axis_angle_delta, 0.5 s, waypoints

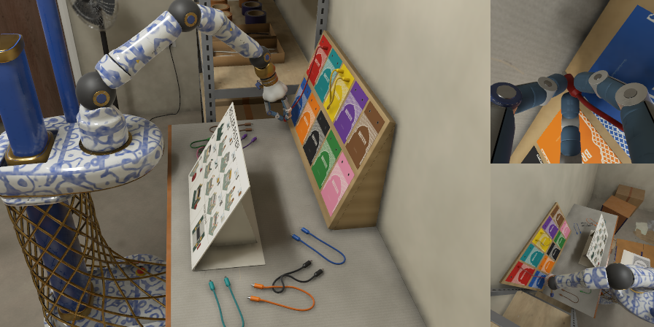R 664 225 74, 38 0 -93, 93 1 38, 9, tips 0 -14 146, 12 4 147, -11 4 147. Base. Camera 336 -1326 963, 10 81 -57, 99 -12 -1

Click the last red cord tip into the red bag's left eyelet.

position: -1.0 1.8 8.6; rotation: -0.32 -0.40 0.86 32.7; gripper: 0.0; thumb: 0.0 0.0 0.0; index: -1.2 -0.1 -0.5; middle: 1.2 0.0 -0.5
